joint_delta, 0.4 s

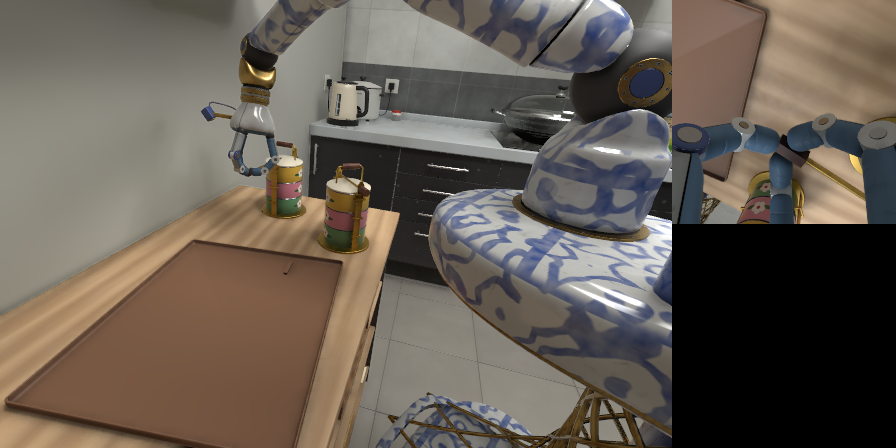R joints -24 62 -29 62 41 69 56, 632 154 142, -9 20 -98, 39 -89 -22, 11, tips 0 -13 132, 13 4 131, -13 5 131. Torso joints 485. Camera -4 553 375, 61 -67 -42, -71 -70 8

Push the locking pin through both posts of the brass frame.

R519508501483498510491490t500503498i478499484m522498484
